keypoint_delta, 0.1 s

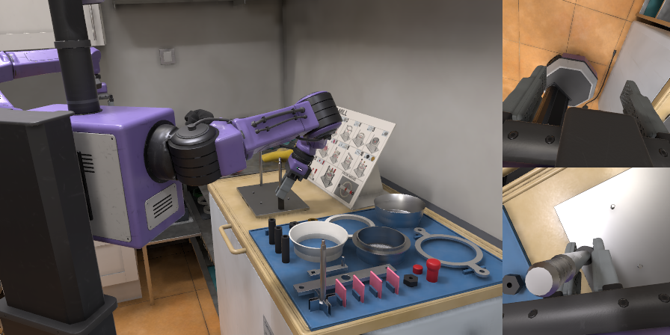R 72 499 1215, -50 87 0, -1 0 100, 19. L -534 275 1372, 0 100 0, 93 0 37, 94. Base. Camera 567, -1 32 95, 100 5 0

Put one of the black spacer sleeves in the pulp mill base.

R500502500500500489500500511 L500500501 B500500500
